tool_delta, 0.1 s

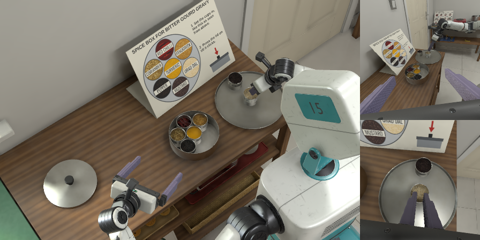R 247 1692 1216, -26 91 33, 80 0 60, 16. L -96 1463 765, 41 44 80, 90 -4 -44, 128. Base. Camera 1785, -2 84 54, 100 2 0

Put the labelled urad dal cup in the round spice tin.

R503499507500500500500 B500500500
